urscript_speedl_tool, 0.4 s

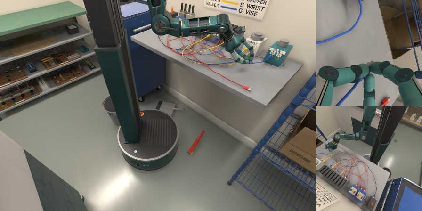R 441 438 733, 71 61 -35, -11 -40 -91, 5, tips 0 -9 149, 9 5 153, -11 6 150. Base. Camera 1391, -2 72 69, 100 3 0

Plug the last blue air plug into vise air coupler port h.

speedl(in_tool([0.068, -0.003, 0.000, 0.45, 0.26, -0.39]), a=5)
rq_move(233)
set_thumb([0.000, 0.000, 0.000])
set_index([0.000, 0.000, 0.000])
set_middle([0.000, 0.000, 0.000])
set_base([0.000, 0.000, 0.000])
